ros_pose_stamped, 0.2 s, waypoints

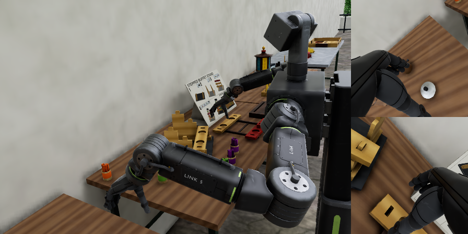R 473 -447 106, 0 0 -100, 100 -3 0, 80, tips 13 -7 104, 17 85 105, 3 86 105, -10 86 102, -24 83 88. L 400 549 251, 0 0 -100, -100 0 0, 81, tips 13 10 103, 18 -89 104, 3 -90 105, -11 -90 102, -24 -88 86. Base. Camera -9 1044 728, 43 -83 -36, -90 -42 -9
right_pose: {position: {x: 0.4725, y: -0.4469, z: 0.1058}, orientation: {x: -0.717, y: -0.697, z: -0.001, w: 0.002}}
right_gripper: {position: 0.0803}
right_thumb: {thumb_x: 0.0130, thumb_y: -0.0073, thumb_z: 0.1040}
right_index: {index_x: 0.0173, index_y: 0.0853, index_z: 0.1052}
right_middle: {middle_x: 0.0029, middle_y: 0.0858, middle_z: 0.1055}
right_ring: {ring_x: -0.0101, ring_y: 0.0859, ring_z: 0.1025}
right_little: {little_x: -0.0236, little_y: 0.0834, little_z: 0.0879}
left_pose: {position: {x: 0.4001, y: 0.5495, z: 0.2509}, orientation: {x: 0.707, y: -0.707, z: -0.001, w: 0.001}}
left_gripper: {position: 0.0806}
left_thumb: {thumb_x: 0.0127, thumb_y: 0.0103, thumb_z: 0.1033}
left_index: {index_x: 0.0177, index_y: -0.0890, index_z: 0.1043}
left_middle: {middle_x: 0.0033, middle_y: -0.0895, middle_z: 0.1052}
left_ring: {ring_x: -0.0105, ring_y: -0.0901, ring_z: 0.1021}
left_little: {little_x: -0.0236, little_y: -0.0879, little_z: 0.0857}
base: {forward: 0.0000, left: 0.0000, turn_left: 0.000}

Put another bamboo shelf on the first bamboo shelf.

right_pose: {position: {x: 0.4607, y: -0.5469, z: 0.0758}, orientation: {x: -0.762, y: -0.648, z: -0.002, w: -0.002}}
right_gripper: {position: 0.0806}
right_thumb: {thumb_x: 0.0130, thumb_y: -0.0077, thumb_z: 0.1040}
right_index: {index_x: 0.0172, index_y: 0.0851, index_z: 0.1053}
right_middle: {middle_x: 0.0034, middle_y: 0.0864, middle_z: 0.1055}
right_ring: {ring_x: -0.0101, ring_y: 0.0873, ring_z: 0.1024}
right_little: {little_x: -0.0235, little_y: 0.0835, little_z: 0.0878}
left_pose: {position: {x: 0.4006, y: 0.5501, z: 0.2504}, orientation: {x: 0.707, y: -0.707, z: -0.001, w: 0.000}}
